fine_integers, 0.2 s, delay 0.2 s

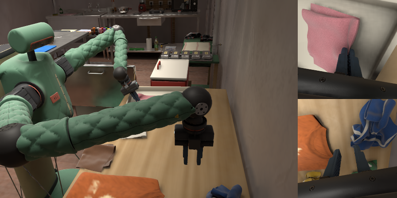R 858 -568 222, -1 0 -100, 100 0 -1, 29. L 566 220 25, 47 0 -88, -88 0 -47, 3. Base. Camera 799 -1165 746, -10 88 -46, 99 9 -4
85757,-56842,22166,-22182,-22148,30,2899,56562,21961,2503,-19455,19460,-4950,320,0,0,0

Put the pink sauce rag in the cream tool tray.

85747,-56827,22192,-22182,-22149,26,2899,56598,21949,2389,-19470,19451,-4940,1820,4,11,3
